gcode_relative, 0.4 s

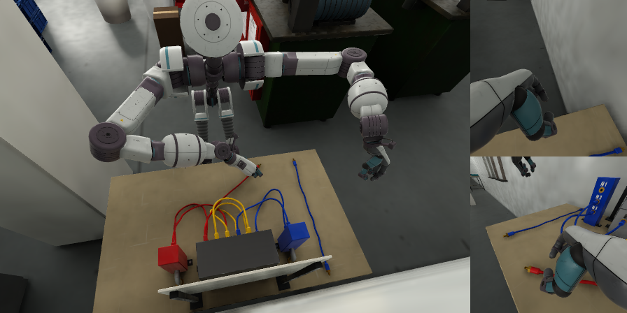R 500 137 48, -28 41 -87, 83 56 0, 15, tips 24 33 133, 26 83 135, 9 54 93. L 735 573 220, 48 -37 -80, 0 -91 42, 16, tips 24 -33 133, 25 -84 135, 9 -54 93. Base. Camera 1073 -98 1069, -54 13 -83, 19 98 3

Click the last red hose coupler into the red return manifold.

T1 G91 G1 X-14.7 Y15.6 Z-14.0 A0.0 B0.0 C0.0 S16.0
